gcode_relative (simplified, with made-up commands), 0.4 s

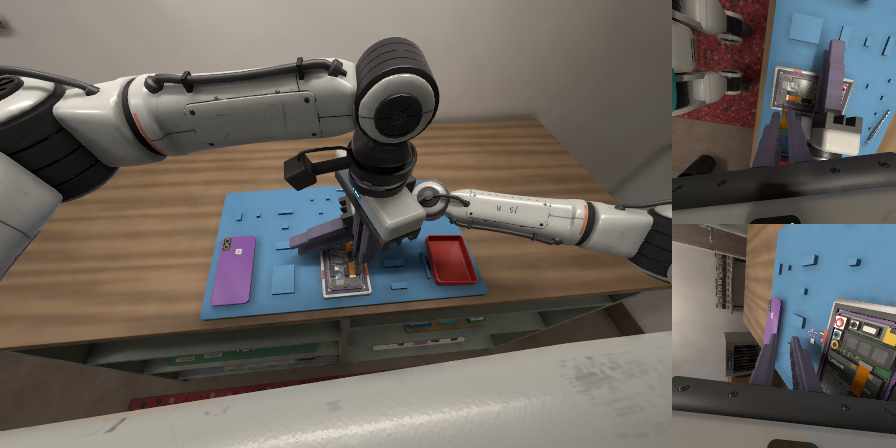R 415 27 56, 4 90 -43, -2 -43 -90, 20. L 340 -82 136, 0 0 -100, 96 28 0, 10. Base. Head -8 54. Camera 142 -9 500, 58 -8 -81, -13 -99 0

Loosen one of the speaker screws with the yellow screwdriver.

T2 G91 G1 X-0.2 Y-1.1 Z4.2 A0.0 B0.0 C0.0 S0.0
